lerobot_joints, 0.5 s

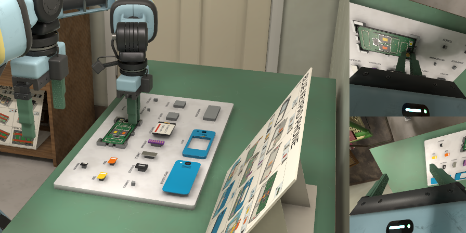R joints 150 48 -89 123 -63 97 -103, 388 -191 1018, 0 0 -100, 0 100 0, 110. L joints 127 51 -100 126 -91 84 -105, 419 206 833, 0 0 -100, 0 100 0, 13. Torso joints 329. Base. Camera 832 -1027 1468, -22 87 -44, 97 25 1
{"right_j1.pos": 149.8, "right_j2.pos": 48.3, "right_j3.pos": -89.4, "right_j4.pos": 123.4, "right_j5.pos": -63.0, "right_j6.pos": 97.2, "right_j7.pos": -103.0, "right_grip.pos": 100, "left_j1.pos": 127.2, "left_j2.pos": 50.9, "left_j3.pos": -99.5, "left_j4.pos": 125.8, "left_j5.pos": -91.0, "left_j6.pos": 83.7, "left_j7.pos": -105.4, "left_grip.pos": 12, "t1.pos": 329.2, "forward.pos": 0.0, "left.pos": 0.0, "turn_left.pos": 0.0}

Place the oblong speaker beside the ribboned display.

{"right_j1.pos": 149.8, "right_j2.pos": 48.3, "right_j3.pos": -89.4, "right_j4.pos": 123.4, "right_j5.pos": -63.0, "right_j6.pos": 97.2, "right_j7.pos": -103.0, "right_grip.pos": 100, "left_j1.pos": 127.8, "left_j2.pos": 51.0, "left_j3.pos": -99.0, "left_j4.pos": 125.9, "left_j5.pos": -90.1, "left_j6.pos": 84.4, "left_j7.pos": -105.4, "left_grip.pos": 15, "t1.pos": 329.3, "forward.pos": 0.0, "left.pos": 0.0, "turn_left.pos": 0.0}
